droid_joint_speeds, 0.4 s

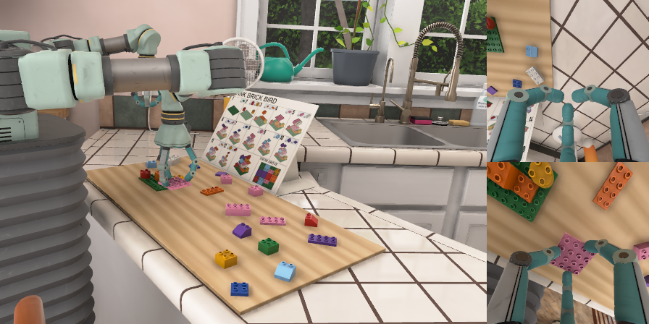R joints 96 28 -105 112 -118 91 -35, 441 -97 77, 0 0 -100, 3 -100 0, 50, tips 0 -22 146, 34 18 146, -34 18 146. L joints 91 38 -76 67 -142 130 99, 602 319 194, 0 0 -100, -47 88 0, 14, tips 0 15 133, 13 -8 133, -13 -7 132. Torso joints 353. Base. Camera -137 -999 442, 65 70 -28, 74 -67 5

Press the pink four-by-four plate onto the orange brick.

[-0.05, -0.66, 0.08, -0.77, 0.11, 0.07, 0.04, 0.75, 0.000, 0.000, 0.000, 0.000, 0.000, 0.000, 0.000, 0.000, 0.000, 0.00, 0.00, 0.00, 0.01, 0.00, 0.00, 0.00, 0.89, 0.000, 0.000, 0.000, 0.000, 0.000, 0.000, 0.000, 0.000, 0.000, 0.000, 0.000, 0.000, 0.000]
